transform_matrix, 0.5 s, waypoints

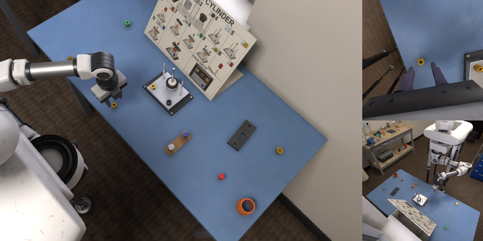R 516 175 56, 1 0 -100, 100 -1 1, 42. Base. Camera 304 -289 1021, 32 23 -92, 72 -69 8
matrix: 0.006 1.000 0.011 0.516 1.000 -0.006 0.000 0.175 0.000 0.011 -1.000 0.056; gripper: 0.042
base: 0.000 0.000 0.000

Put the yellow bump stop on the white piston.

matrix: 0.006 1.000 0.008 0.512 1.000 -0.006 0.000 0.177 0.000 0.008 -1.000 0.037
